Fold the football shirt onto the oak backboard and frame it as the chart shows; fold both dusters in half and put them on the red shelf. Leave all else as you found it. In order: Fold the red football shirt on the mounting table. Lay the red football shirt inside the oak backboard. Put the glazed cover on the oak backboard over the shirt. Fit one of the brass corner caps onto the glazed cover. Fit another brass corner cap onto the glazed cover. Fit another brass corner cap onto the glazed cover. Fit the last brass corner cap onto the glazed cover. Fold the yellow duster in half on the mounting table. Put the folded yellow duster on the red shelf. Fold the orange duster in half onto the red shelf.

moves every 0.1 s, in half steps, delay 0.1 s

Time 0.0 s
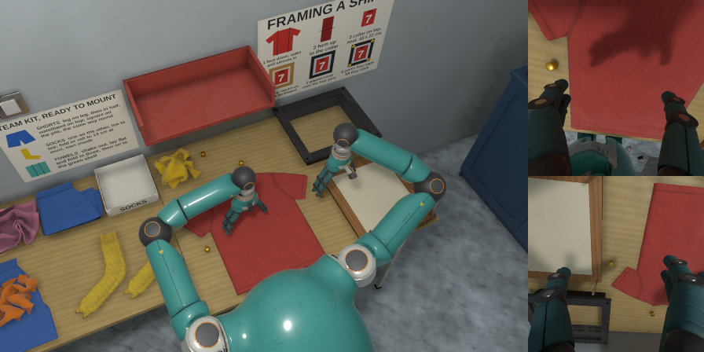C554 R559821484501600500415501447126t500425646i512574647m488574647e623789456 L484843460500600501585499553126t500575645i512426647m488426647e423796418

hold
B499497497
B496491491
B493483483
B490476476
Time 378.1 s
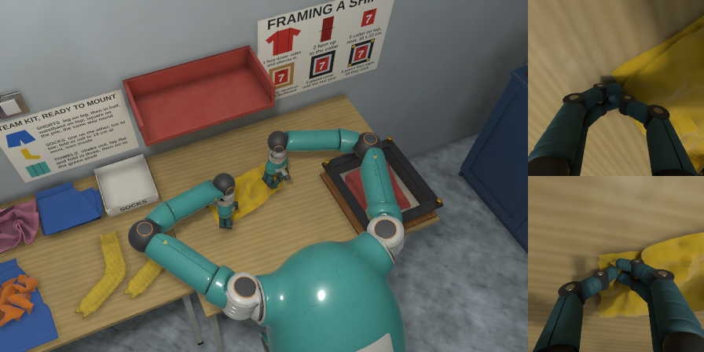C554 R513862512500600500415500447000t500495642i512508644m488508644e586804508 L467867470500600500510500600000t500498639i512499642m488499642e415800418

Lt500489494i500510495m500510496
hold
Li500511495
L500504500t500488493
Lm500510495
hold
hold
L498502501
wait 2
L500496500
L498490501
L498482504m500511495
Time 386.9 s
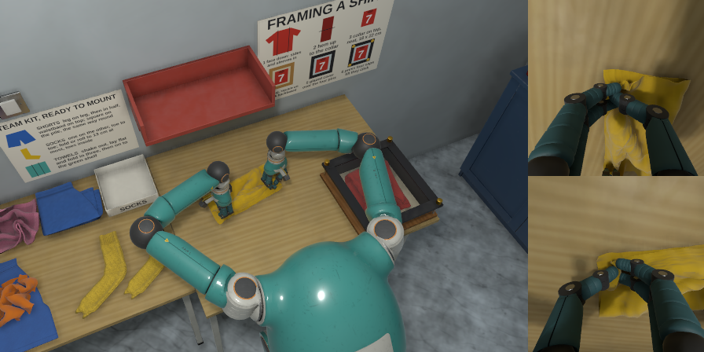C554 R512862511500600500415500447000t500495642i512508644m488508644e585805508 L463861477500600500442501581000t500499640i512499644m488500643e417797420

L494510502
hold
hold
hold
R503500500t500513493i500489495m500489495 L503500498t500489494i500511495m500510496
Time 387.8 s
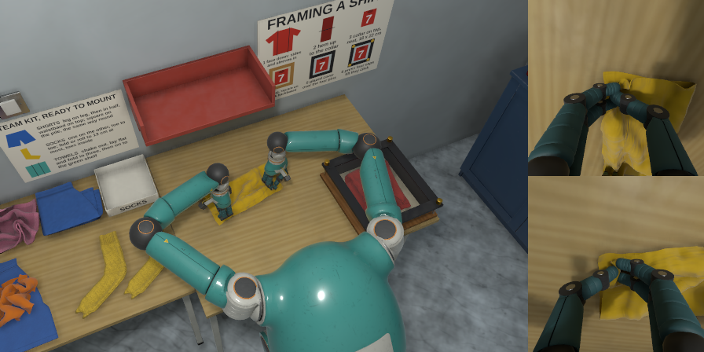C554 R512863511500600500416500446000t500495642i512508645m488508644e586805508 L463862477500600500442500581000t500501641i512496645m488497644e416798419

R506500501t500488503i500509502m500508502 L504500495t500511504i500493502m500492502
R506500501t500488503i500510502m500510502 L504500495501500502500t500509500i500491500m500491500
R504500502t500494501i500506501m500506501 L504500495t500503500i500496500m500496500
R503500500t500494500i500506500m500507500 L505500496t500507500i500492500m500492500
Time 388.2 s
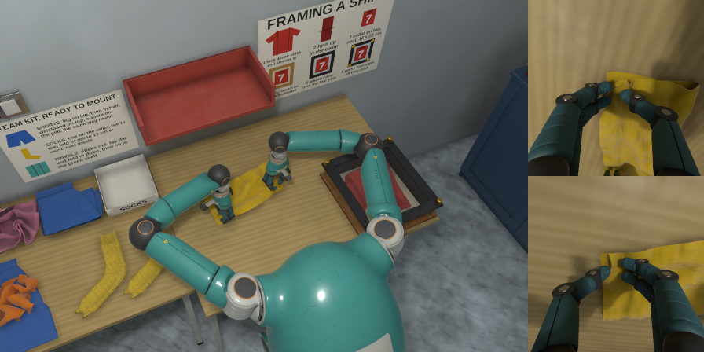C554 R514863511500600500416500446017t500482645i512516647m488516646e587805508 L463862476500600500442500581015t500516645i512485647m488485647e416798419

R503500500500496500500t500496500m500504500 L503500498t500504500i500496500m500496500e503490500
R503494498500486500500t500494500i500506500m500505500 L503498498t500507500i500493500m500493500e503490500
R502486496500476500500i500504500m500504500 L503494498t500503500i500497500m500497500
R502480496500472500500t500495500i500505500m500505500 L503494498t500506500i500494500m500494500
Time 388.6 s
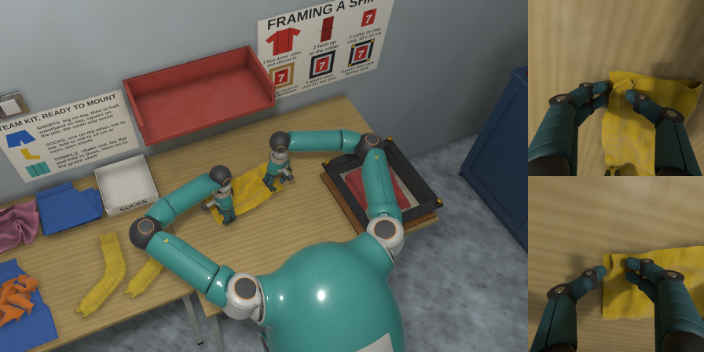C554 R514862511500600500420500440028t500477645i512522647m488522647e588805508 L464862475500600500442500581027t500523645i512479647m488478647e416797419

R502480496500470500500i500504500m500504500e499486498 L502494499t500504500i500496500m500496500
R500486497500468500500t500496500i500504500m500504500e499488498 L502496499t500505500i500495500m500495500
R502492499500466500500e502492499 L502496499
R502498499500464500500
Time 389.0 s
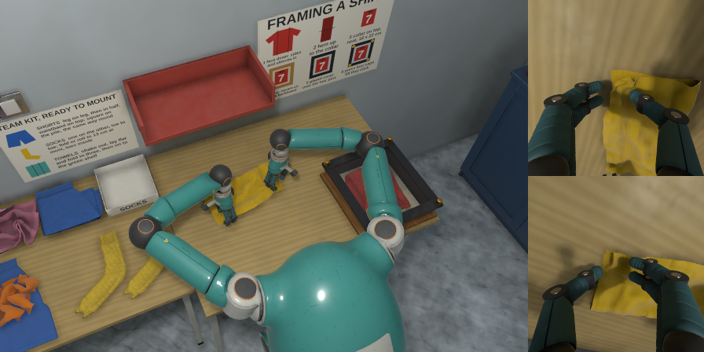C554 R514858510500600500436500423037t500472645i512527647m488527647e588803508 L465861475500600500442500581038t500528646i512473647m488473647e416796419

R500500497500464500500
R500502497500464500500 L500500500
R500500497501464502500
R500500497501464502500
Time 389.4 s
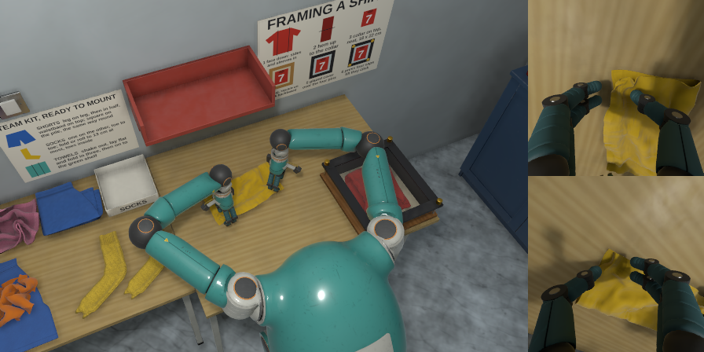C554 R515858510500600500460500409039t500471645i512528647m488528647e588803508 L465861475500600500442500581040t500529646i512472647m488472647e416795419

R499500496500464500500 L500498500
R499500496500464500500
R500502497500464500500
R499502498500466500500
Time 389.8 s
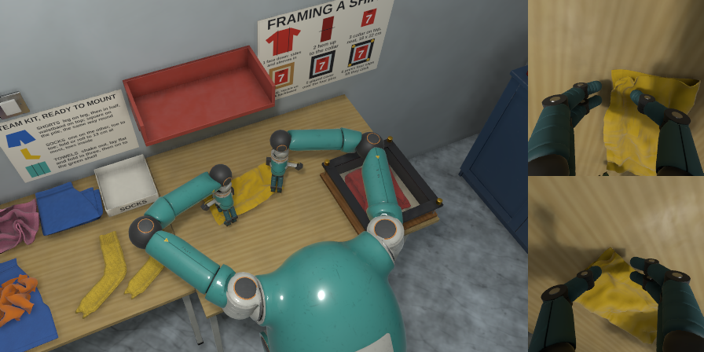C554 R514858509500600500486500401040t500471645i512528647m488528647e588804508 L465860475500600500442500581040t500529646i512472647m488472647e416795419

R499502498500466500500
R499502498500468500500e497496500
R499502498500468500500 L500498500
R499502498500470500500
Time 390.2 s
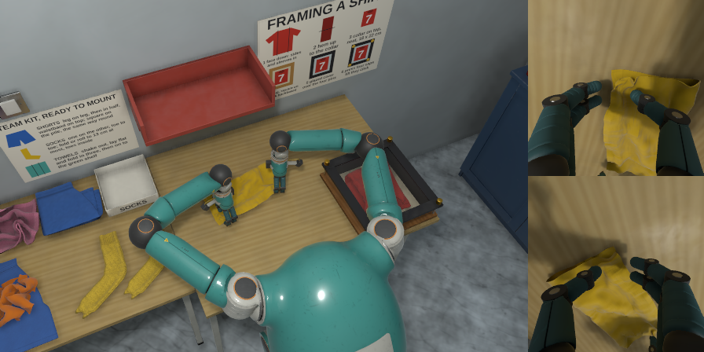C554 R514859509500600500512500401040t500471645i512528647m488528647e588805508 L465861475500600500442500581040t500529646i512472647m488472647e416795419

R500502497500472500500
R499502498500474500500
R499502498500476500500
R499504498500478500500
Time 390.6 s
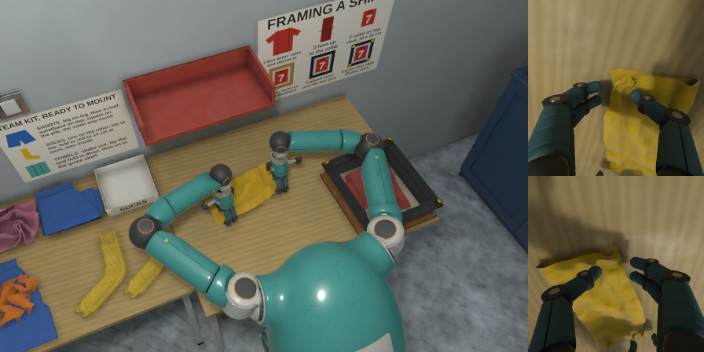C554 R514859508500600500532500405040t500471645i512528647m488528647e588805508 L465860475500600500442500581040t500529646i512472647m488472647e416795419

R499504498501480502500
R499502498501482502500
R499502498500482500500
R499502498500484500500
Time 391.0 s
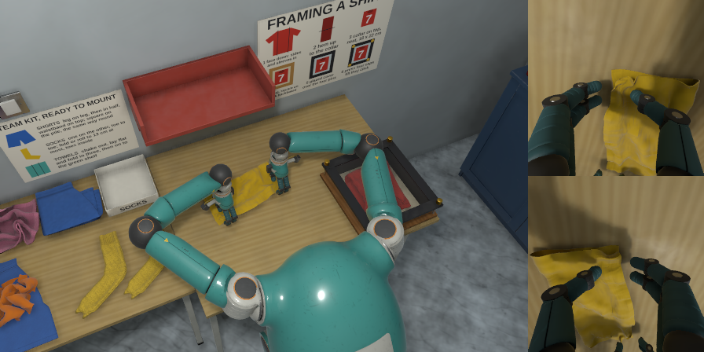C554 R514860508500600500546501411040t500471645i512528647m488528647e588806508 L465860475500600500442500581040t500529646i512472647m488472647e416795419

R497502500500486500500
R500502500500486500500
R500502500500486500500
hold
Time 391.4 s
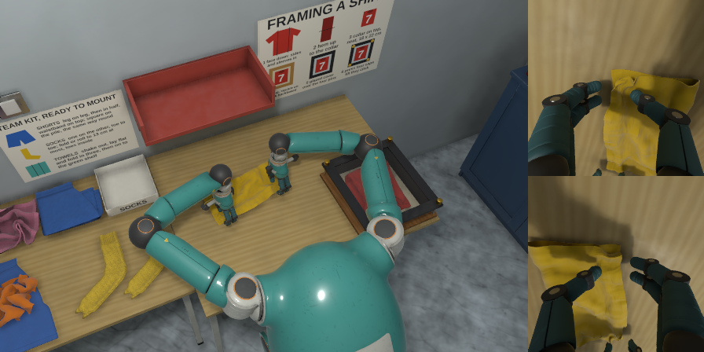C554 R514860508500600500556500417040t500471645i512528647m488528647e587806508 L465860475500600500442500581040t500529646i512472647m488472647e416795419

hold
R500506500 L500504500
R500512500e500500500 L501510502
R500518500e500502500 L502514503
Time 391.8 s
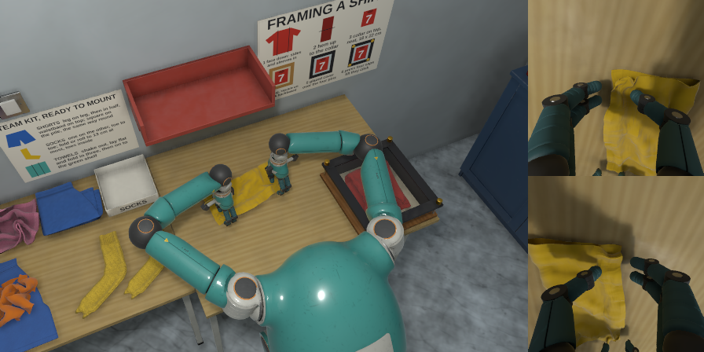C554 R514861508500600500558500419040t500471645i512528647m488528647e587807508 L465861475500600500442500581040t500529646i512472647m488472647e416795419

R500518500e503506500 L502516503
R500518500498498501500 L502516503
R500514500 L501512502499502498500
R501508502500500500500
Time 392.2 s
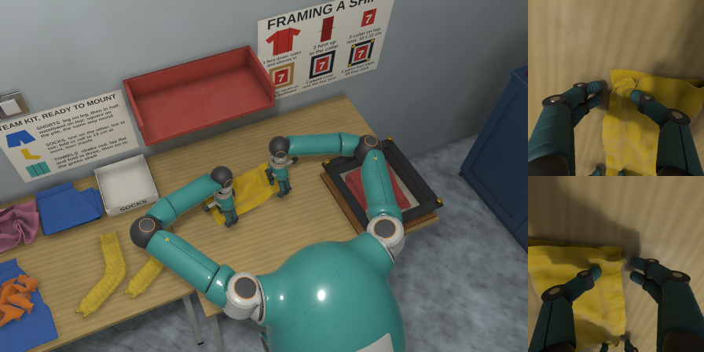C554 R514865508500600500559500419040t500471645i512528647m488528647e587808508 L465864475500600500442500582040t500529646i512472647m488472647e417797420

L500502500500500500500
hold
L500500500
hold
R500502500 L500502500
R500504500 L500506500
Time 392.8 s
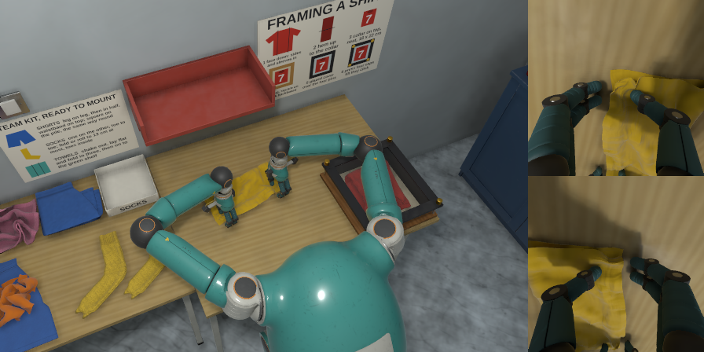C554 R514866508500600500558500419040t500471645i512528647m488528647e588809508 L465865475500600500442500582040t500529646i512472647m488472647e417797420

R500506500 L500508500
R500508500 L500506500
R500508500 L500506500
R500508500
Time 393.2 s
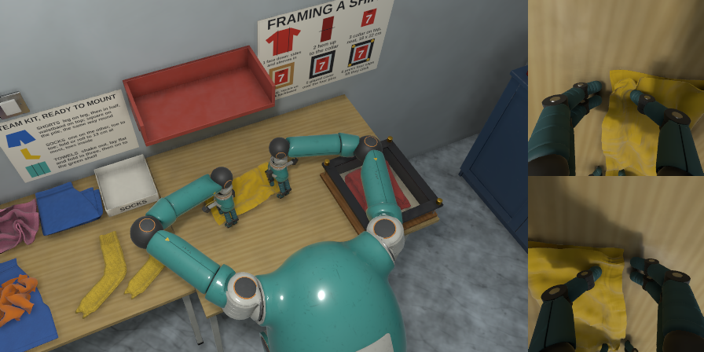C554 R514866508499600500558500419039t500471645i512528647m488528647e588809508 L465865475500600500442500582040t500529645i512472647m488472647e417798420

L500506500
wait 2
R500508500t500501500i500499500m500499500 L498506501t500498500i500502500m500502500
R497508502t500505499i500495499m500495499 L496506505t500495499i500505499m500505499
R496508505t500511497i500491498m500491498 L496506505t500499500i500502500m500501500
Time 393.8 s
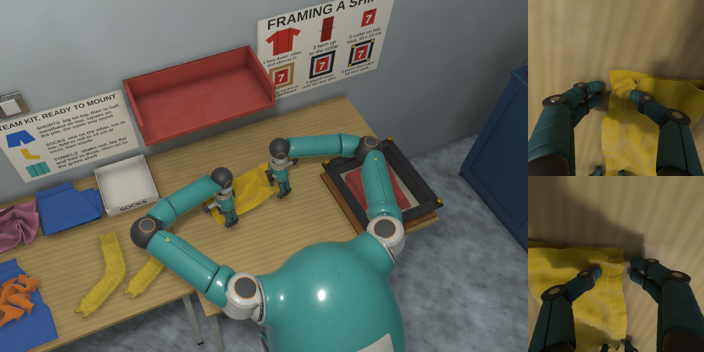C554 R514866508499600501558501419038t500472645i512528646m488527647e588809508 L465865476500600500442499582038t500528645i512473647m488473647e417798420

R496506505t500519494i500484496m500485496 L496506505t500493499i500506499m500506499
R496506505t500518494i500486496m500486496 L496506505t500499501i500503500m500503500
R496504505t500517494i500486496m500486496 L496506505t500501501i500501500m500501500
R495502504t500510497i500490497m500490497 L497506502t500494499i500506499m500506499
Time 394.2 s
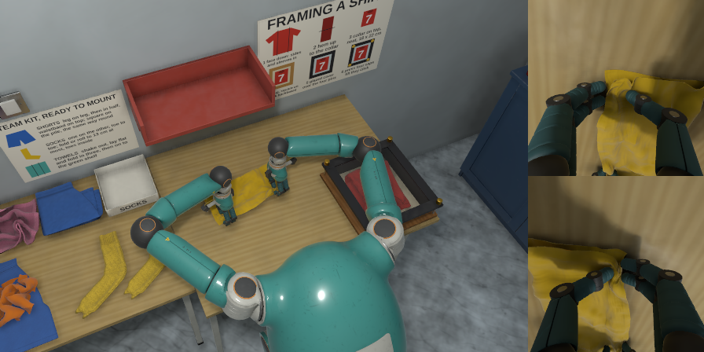C554 R513867509500600500558500419005t500490639i512513643m488513643e587810508 L464866477500600500442500582028t500522644i512478646m488477646e417798420

R495504504t500504501i500495500m500494500 L498506504t500485495i500514496m500513496
R496506505 L496506505t500477491i500520493m500519493
R498508507t500501501i500497500m500496500 L496504505t500480492i500517494m500517494
R498508507t500503500i500494499m500494499 L496502505t500487495i500512496m500512496
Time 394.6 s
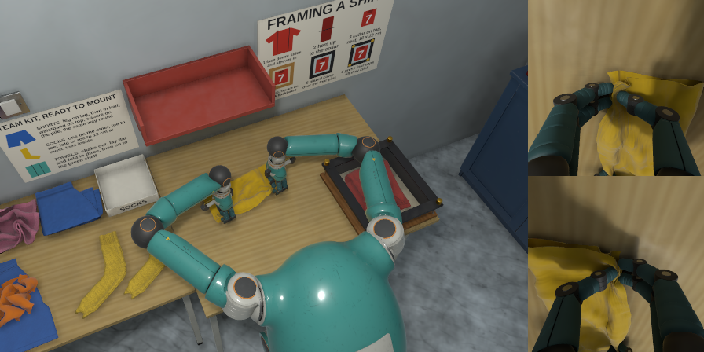C554 R512867510499600500558500419000t500493640i512511644m488510644e586810508 L464866478500600500442500582000t500508640i512491643m488490642e417799421

R498508507t500502500i500495499m500495499 L496504505t500490496i500510497m500510498
R496508505t500507498i500491498m500492498 L496506505t500488495i500512496m500511497
R495508506 L495506506m500512496
R496508508t500513494i500487495m500487495 L495506506t500486493i500513495m500512495
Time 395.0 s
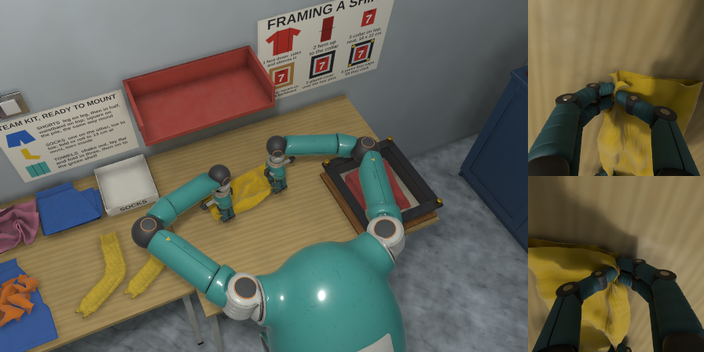C554 R511867511500600500559500419000t500493641i512510644m488510644e585810508 L463866479500600500442500582000t500508641i512490644m488490644e417799421

R496508508i500486495m500486495 L495508506i500514495m500513495
R498508507t500515493i500485494m500485494 L496506505
R498508507t500515492 L495506504
Ri500484493m500484493 Lt500485493i500514494
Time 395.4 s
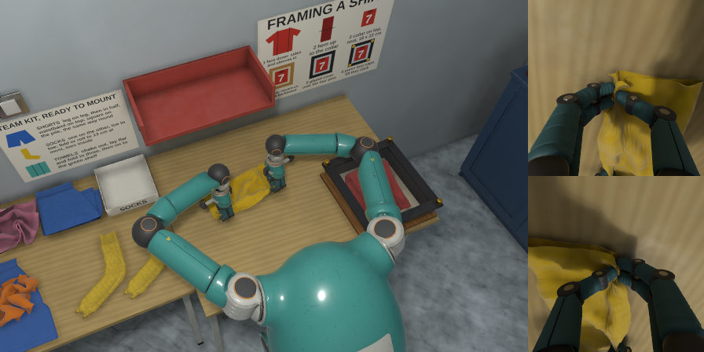C554 R511867512500600500558500419000t500494642i512510645m488509645e584810508 L463866479500600500442500582000t500508641i512491644m488491644e417799421

R500506503t500516492 L497508502
Lm500514494
R500508503 L498506501i500515494
Rt500516491 Lt500484492
hold
Lm500515494
hold
Li500516493
R500504503 L497504502
R500498503499502498500 L497496502500502500500
R500488503500504500500 L496488505
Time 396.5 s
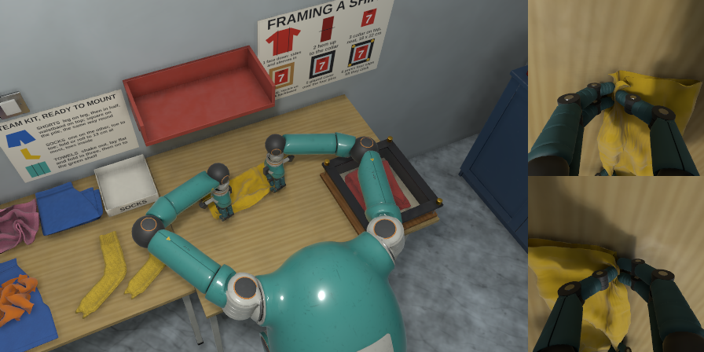C554 R510867512500600500558500419000t500494642i512510645m488509645e584810508 L462866480500600500442500582000t500508642i512491645m488491645e417799421

R500476503500504500500 L496478508500504500500t500483491m500515493
R500470503500504500500 L498470507
R500470503500506500500 L496470505500504500500
R500474503 L496474505500504500500
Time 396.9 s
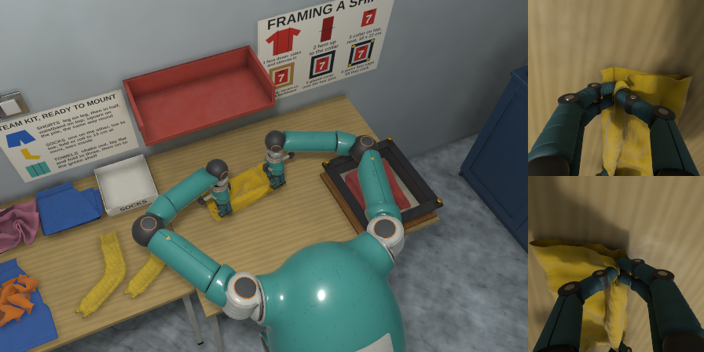C554 R510863513500600499556500417000t500494642i512509645m488509645e584808508 L462862481500600500444500583000t500508642i512491645m488491645e418797421

R500478503502504499500 L496478505
R500486500 L498486504500502500500
R500494500
L500500500
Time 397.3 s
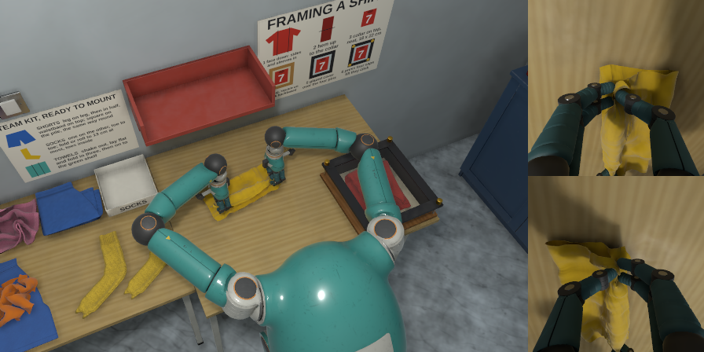C554 R510858513500600500553500415000t500494642i512509645m488509645e583806508 L461857482500600500446500584000t500508642i512491645m488491645e418796421

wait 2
R500498500 L500498500
R500488500e499502498 L500488500e499500498
R500476500e499500498 L500476500e498496501
R500466500e498492497 L500466500501500502500e499484498
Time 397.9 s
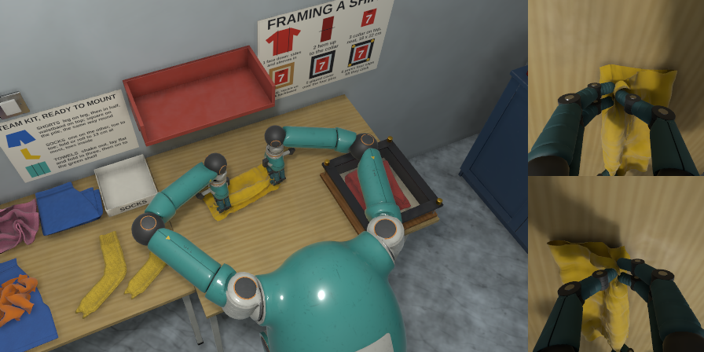C554 R510856513500600500553500415000t500494642i512509645m488509645e583806507 L461855482500600500446500584000t500508642i512491645m488491645e418796421

R500460500500500500500e496484495 L500460500e500478497
R498448501e495474494 L500448500e503472498
R500454500e495472494 L500452500e503472498
R500456500e498470494 L500456500502500499500e502468496
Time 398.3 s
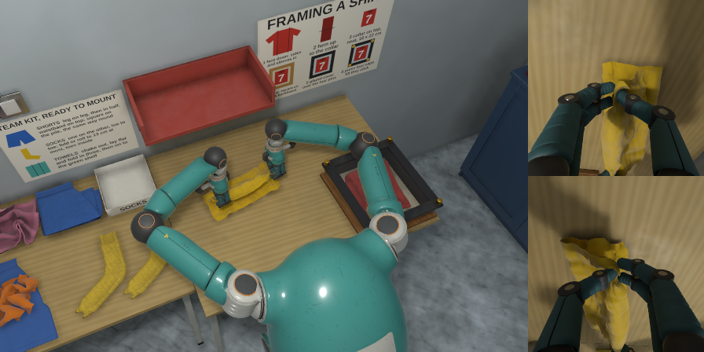C554 R510847513500600500553500415000t500494642i512509645m488509645e582802506 L461846482500600501446499584000t500508642i512491645m488491645e418791421

R500462500e498474494 L501464502e502472496
R500466500e500474493 L500466500e503474498
R500462500501500502500e500466493 L500460500e506466498
R500460500e501464492 L500460500e505462496
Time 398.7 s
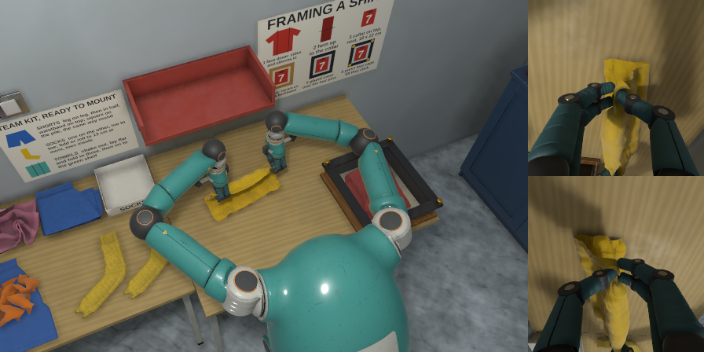C554 R510838513500600500553500415000t500494642i512509645m488509645e582796505 L461837482500600501446499584000t500508642i512491645m488491645e419784420

R500458500e498462491 L500458500501500502500e506462495
R498456501e497460490 L500458500e506462495
R499460498e499462488 L500462500e506462495
R500458500503500500500e498462487 L500460500e508460494
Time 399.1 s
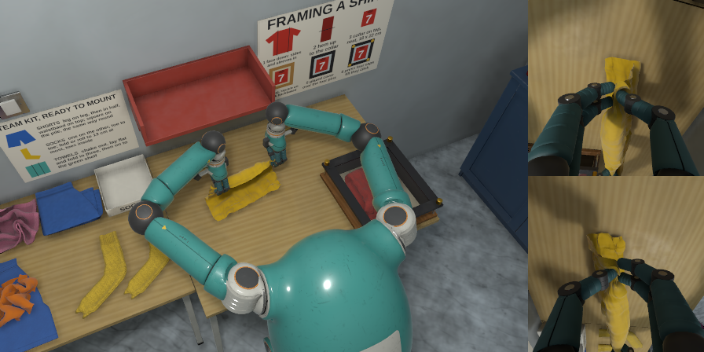C554 R510828513500600501553501415000t500494642i512509645m488509645e582787503 L461827482499600502446498584000t500508642i512491645m488491645e420776419

R500456500e499458486 L500456500e510458493
R500460500e498458484 L500458500e511458492
R500464500e498460481 L500464500e513458490
R499460498e499456478 L502460499e514456489
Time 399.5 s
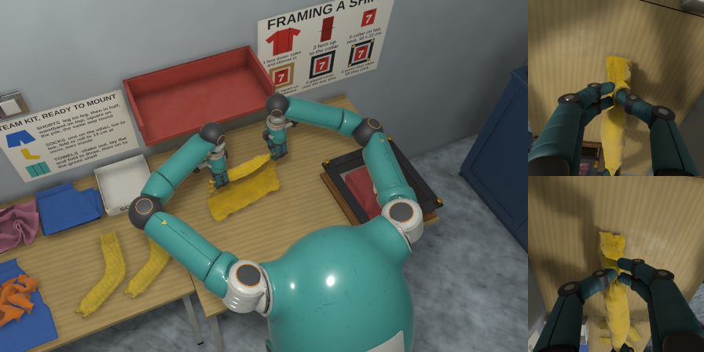C554 R510819513499600502553502415000t500494642i512509645m488509645e581778500 L461818482499600502446498584000t500508642i512491645m488491645e423767418

R499460498e496456475 L502460499e516456488
R502462499e497460472 L502462499e519458488
R500466500e494460469 L500466500e522460486
R499476498e492464463 L500474500e525466486
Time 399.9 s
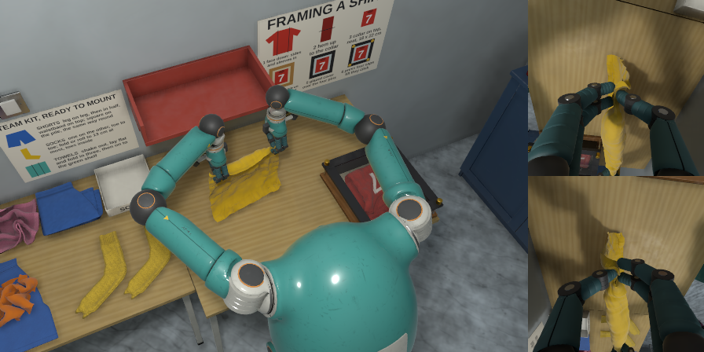C554 R510810513499600502553502415000t500494642i512509645m488509645e580769495 L461809482499600502446498584000t500508642i512491645m488491645e426757416

R500488500497500500500e487472457 L500488500499500498500e530474487
R498500501e487492470 L500502500e522490493
R498512501497500500500e490508487 L500512500497500500500
hold
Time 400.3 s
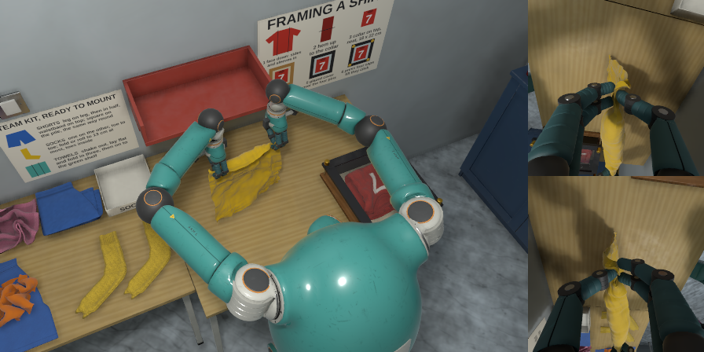C554 R510806513499600501554501416000t500494642i512509645m488509645e578762486 L461805482500600502446498584000t500508642i512491645m488491645e432751413

hold
R501486502503500500500
hold
L500496500
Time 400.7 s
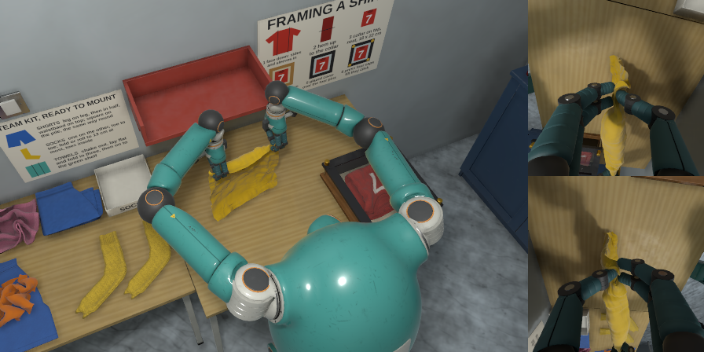C554 R510808513500600500553499415000t500494642i512509645m488509645e577764487 L461807482500600500446500584000t500508642i512491645m488491645e432752414

hold
hold
hold
L500496500
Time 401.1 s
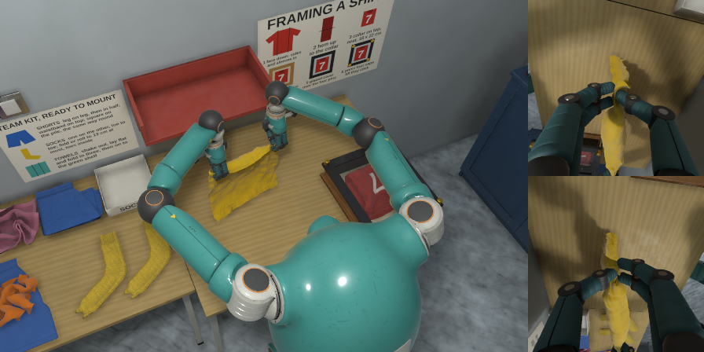C554 R510808513500600500553499415000t500494642i512509645m488509645e577764487 L461807482500600500446500584000t500508642i512491645m488491645e432752414

hold
hold
hold
hold
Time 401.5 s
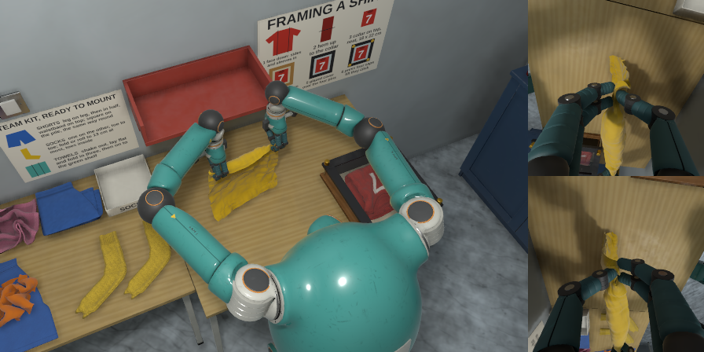C554 R510808513500600500553500415000t500494642i512509645m488509645e577764487 L461807482500600500446500584000t500508642i512491645m488491645e432752413

hold
hold
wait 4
R502482496504502502500 L500482503504502502500
R505464494508504504500 L498464504508504504500
